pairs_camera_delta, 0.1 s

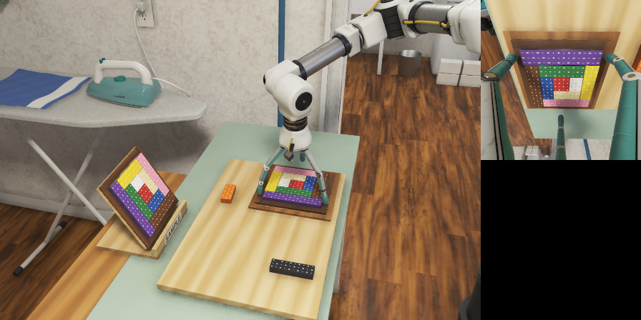R 153 66 1265, 9 75 65, -69 -43 59, 175, tips 0 -103 196, 89 52 196, -89 52 196. Base. Camera 801, -4 -84 -54

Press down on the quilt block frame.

position x=-2 y=-28 z=-19 rotation rx=+0.0 ry=+0.0 rz=-0.1 index index_x=+0 index_y=+0 index_z=+0 middle middle_x=+1 middle_y=+0 middle_z=+0 | base forward=+0 left=+0 turn_left=+0.0
